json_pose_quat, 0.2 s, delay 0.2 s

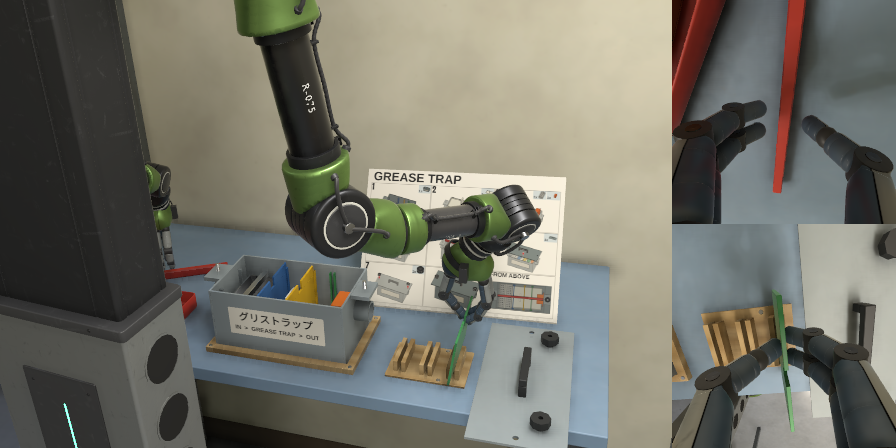R 413 -377 113, 13 3 -99, 7 -100 -2, 0, tips 0 -9 144, 12 7 146, -12 7 146. L 509 385 51, -7 -5 -100, 82 57 -8, 32, tips 0 25 146, 12 -24 146, -12 -24 147. Base. Camera -701 -666 831, 82 40 -42, 41 -91 -6
{"right": {"position": [0.413, -0.377, 0.113], "rotation": [0.015, -0.997, -0.036, -0.066], "gripper": 0.000, "thumb": [0.000, -0.009, 0.144], "index": [0.012, 0.007, 0.146], "middle": [-0.012, 0.007, 0.146]}, "left": {"position": [0.509, 0.385, 0.051], "rotation": [0.018, -0.464, -0.885, 0.036], "gripper": 0.032, "thumb": [0.000, 0.025, 0.146], "index": [0.012, -0.024, 0.146], "middle": [-0.012, -0.024, 0.147]}, "base": [0.000, 0.000, 0.000]}

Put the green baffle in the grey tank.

{"right": {"position": [0.414, -0.317, 0.203], "rotation": [-0.004, -0.997, -0.041, -0.066], "thumb": [0.000, 0.022, 0.124], "index": [0.012, -0.018, 0.132], "middle": [-0.012, -0.020, 0.131]}, "left": {"position": [0.509, 0.385, 0.050], "middle": [-0.012, -0.024, 0.146]}}
